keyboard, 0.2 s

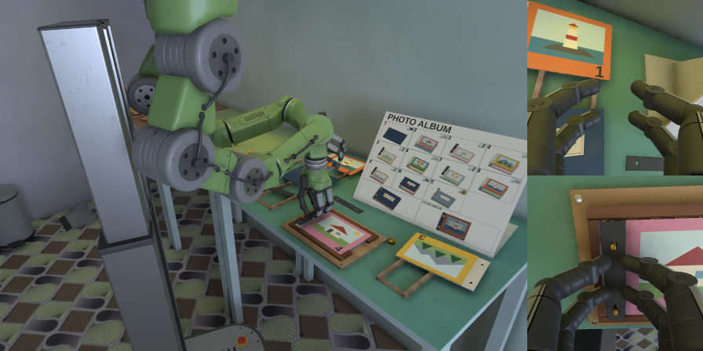R 123 574 873, 0 100 0, 59 0 -81, 8, tips 18 -11 146, 18 13 146, -18 13 146, -18 -13 147. L 229 501 1114, 65 73 21, 61 -33 -72, 29, tips 18 23 146, 18 -22 146, -18 -23 146, -18 23 146. Base. Camera 611, -2 46 89, 100 5 0

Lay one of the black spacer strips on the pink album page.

R> f5 x8
